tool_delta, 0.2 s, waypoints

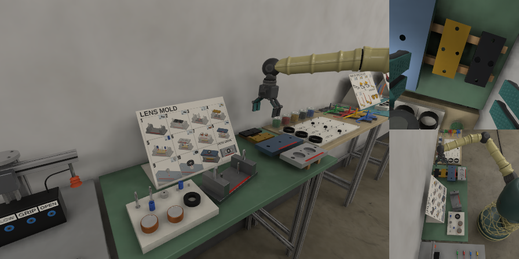R 365 315 960, -1 100 0, -53 0 85, 112. Camera 475, -1 38 92, 100 2 0

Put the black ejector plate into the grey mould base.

R500510508500500500460
